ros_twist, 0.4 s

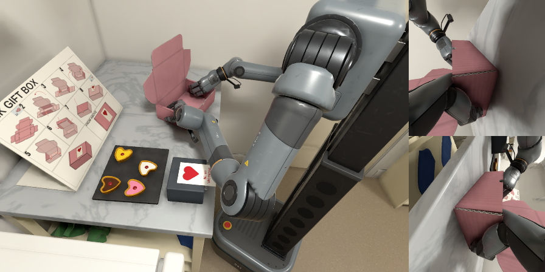R 532 -101 28, 77 -3 -63, 3 100 -1, 7, tips 17 35 123, 24 58 124, 6 59 124, -14 60 122. L 508 125 29, 77 12 -63, -15 99 0, 7, tips 14 -34 123, 24 -56 123, 6 -59 123, -13 -57 121. Base. Camera 34 660 646, 35 -61 -71, -84 -54 6

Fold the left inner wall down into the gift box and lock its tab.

right_twist: {linear: {x: 0.000, y: -0.003, z: -0.003}, angular: {x: 0.00, y: 0.00, z: 0.00}}
right_gripper: {position: 0.000}
right_thumb: {thumb_x: 0.000, thumb_y: 0.000, thumb_z: 0.000}
right_index: {index_x: 0.000, index_y: 0.000, index_z: 0.000}
right_middle: {middle_x: 0.000, middle_y: 0.000, middle_z: 0.000}
right_ring: {ring_x: 0.000, ring_y: 0.000, ring_z: 0.000}
left_twist: {linear: {x: 0.002, y: -0.002, z: -0.001}, angular: {x: 0.00, y: 0.00, z: 0.00}}
left_gripper: {position: 0.000}
left_thumb: {thumb_x: 0.000, thumb_y: 0.007, thumb_z: 0.003}
left_index: {index_x: 0.000, index_y: -0.005, index_z: 0.000}
left_middle: {middle_x: 0.000, middle_y: -0.003, middle_z: -0.001}
left_ring: {ring_x: 0.000, ring_y: 0.000, ring_z: 0.000}
cmd_vel: {linear: {x: 0.000, y: 0.000}, angular: {z: 0.000}}
